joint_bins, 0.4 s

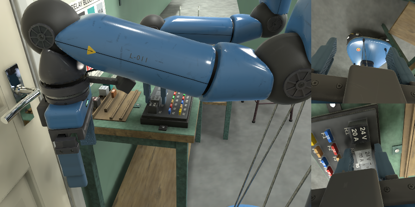R joints 0 -3 99 0 -95 -75, 415 -217 875, 0 0 -100, 97 -26 0, 41. L joints -5 21 87 0 -109 5, 558 171 988, 0 0 -100, 0 -100 0, 94. Torso joints 805. Base. Camera 438 538 1303, -2 -86 -51, -100 5 -4

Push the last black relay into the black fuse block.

134 153 123 128 107 122 111 128 129 127 128 128 128 255 128 128 128 128
